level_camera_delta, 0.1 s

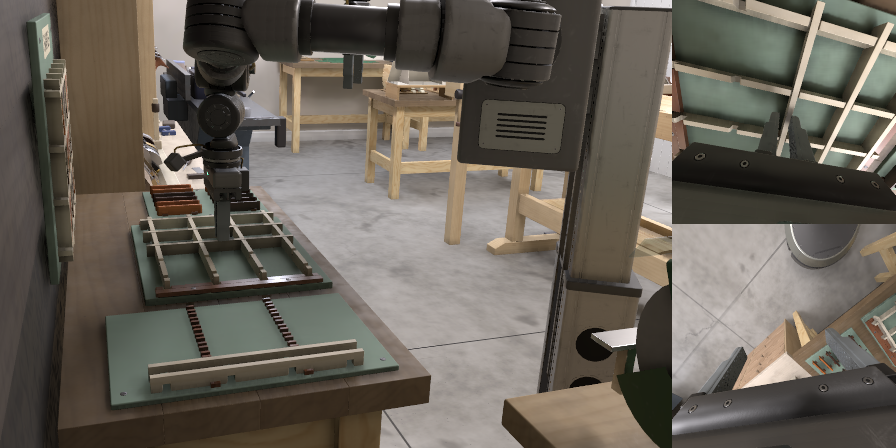R 45 173 1639, 0 100 0, -21 0 -98, 110. L -186 395 1180, -1 100 0, -32 -1 95, 15. Camera 437, 1 30 95, 100 -4 0

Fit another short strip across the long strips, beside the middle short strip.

R500500499500500500500 L512487454
